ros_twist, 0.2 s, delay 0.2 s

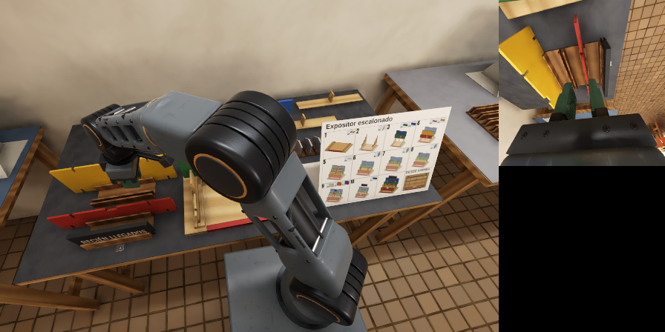R 377 408 218, 0 17 -98, -100 -3 0, 24. Base. Camera 12 154 720, 57 -10 -81, -17 -99 0

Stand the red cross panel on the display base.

twist: {linear: {x: -0.007, y: 0.184, z: -0.125}, angular: {x: -0.32, y: -0.03, z: 0.00}}
gripper: {position: 0.024}
cmd_vel: {linear: {x: 0.000, y: 0.000}, angular: {z: 0.00}}
